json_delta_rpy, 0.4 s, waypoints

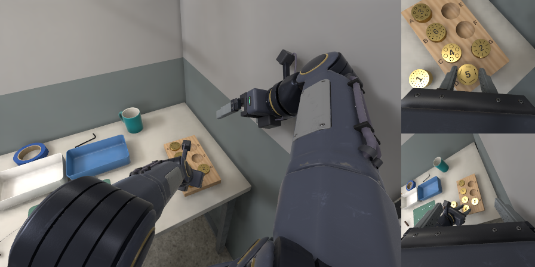R 351 -313 1178, 67 12 -73, -20 -92 -33, 110. L 420 -197 898, 37 -37 -85, -70 -71 0, 44. Camera 45 -39 1498, 64 -33 -69, -46 -89 0

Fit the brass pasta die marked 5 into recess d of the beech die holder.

{"right": {"position": {"x": 0.0, "y": 0.2, "z": 0.1}, "rotation": {"roll": -0.1, "pitch": -0.1, "yaw": 0.0}}, "left": {"position": {"x": 0.4, "y": 0.1, "z": -9.0}, "rotation": {"roll": -0.1, "pitch": -0.2, "yaw": 0.1}, "grip": 0.31}}
